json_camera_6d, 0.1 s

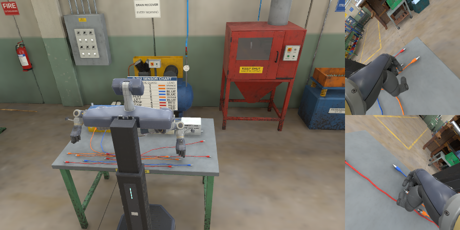R 85 318 1819, 6 86 51, 4 51 -86, 9, tips 17 30 106, 18 64 108, 7 43 74, -10 40 66, -21 39 59. L -805 224 1939, 1 86 51, 10 -51 85, 9, tips 17 -30 106, 17 -65 108, 6 -43 74, -10 -40 66, -21 -39 59. Base. Camera 1232, -3 -86 -51
{"right": {"position": [0.085, 0.318, 1.819], "rotation": [0.998, -0.069, 0.002, 0.037, 0.508, -0.861], "gripper": 0.009, "thumb": [0.017, 0.030, 0.106], "index": [0.018, 0.064, 0.108], "middle": [0.007, 0.043, 0.074], "ring": [-0.010, 0.040, 0.066], "little": [-0.021, 0.039, 0.059]}, "left": {"position": [-0.805, 0.224, 1.939], "rotation": [-0.995, -0.048, 0.091, 0.103, -0.509, 0.854], "gripper": 0.009, "thumb": [0.017, -0.030, 0.106], "index": [0.017, -0.065, 0.108], "middle": [0.006, -0.043, 0.074], "ring": [-0.010, -0.040, 0.066], "little": [-0.021, -0.039, 0.059]}, "base": [0.000, 0.000, 0.000]}

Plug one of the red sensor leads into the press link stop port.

{"right": {"position": [0.085, 0.318, 1.819], "rotation": [0.998, -0.070, 0.002, 0.037, 0.508, -0.861], "gripper": 0.008, "thumb": [0.017, 0.030, 0.106], "index": [0.018, 0.064, 0.108], "middle": [0.007, 0.043, 0.073], "ring": [-0.010, 0.041, 0.065], "little": [-0.021, 0.039, 0.059]}, "left": {"position": [-0.805, 0.225, 1.939], "rotation": [-0.995, -0.047, 0.091, 0.102, -0.510, 0.854], "gripper": 0.009, "thumb": [0.017, -0.030, 0.106], "index": [0.018, -0.065, 0.108], "middle": [0.006, -0.043, 0.075], "ring": [-0.010, -0.040, 0.066], "little": [-0.021, -0.039, 0.059]}, "base": [0.006, -0.056, -0.001]}
